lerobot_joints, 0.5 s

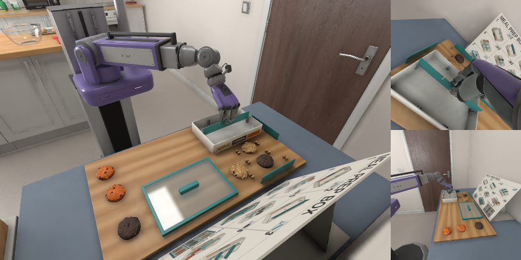R joints -28 95 47 -20 -63 33, 627 254 74, 0 -2 -100, 100 -3 0, 0, tips 14 41 122, 23 55 121, 5 54 123, -8 29 64, -17 31 56. Torso joints 612. Base. Camera 1037 -203 511, -62 47 -63, 60 80 0
{"j1.pos": -27.8, "j2.pos": 94.6, "j3.pos": 46.6, "j4.pos": -20.3, "j5.pos": -63.0, "j6.pos": 33.4, "grip.pos": 0, "thumb_x.pos": 14.4, "thumb_y.pos": 41.3, "thumb_z.pos": 122.5, "index_x.pos": 23.0, "index_y.pos": 54.8, "index_z.pos": 121.2, "middle_x.pos": 5.3, "middle_y.pos": 53.6, "middle_z.pos": 123.4, "ring_x.pos": -7.6, "ring_y.pos": 28.9, "ring_z.pos": 63.7, "little_x.pos": -17.1, "little_y.pos": 31.3, "little_z.pos": 56.4, "t1.pos": 612.2, "forward.pos": 0.0, "left.pos": 0.0, "turn_left.pos": 0.0}

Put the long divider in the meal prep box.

{"j1.pos": -27.8, "j2.pos": 93.9, "j3.pos": 46.1, "j4.pos": -20.4, "j5.pos": -62.4, "j6.pos": 33.7, "grip.pos": 0, "thumb_x.pos": 15.0, "thumb_y.pos": 57.2, "thumb_z.pos": 115.5, "index_x.pos": 22.0, "index_y.pos": 49.0, "index_z.pos": 119.2, "middle_x.pos": 5.5, "middle_y.pos": 44.6, "middle_z.pos": 119.5, "ring_x.pos": -7.8, "ring_y.pos": 29.2, "ring_z.pos": 62.6, "little_x.pos": -16.6, "little_y.pos": 31.3, "little_z.pos": 57.1, "t1.pos": 611.9, "forward.pos": 0.0, "left.pos": 0.0, "turn_left.pos": 0.0}
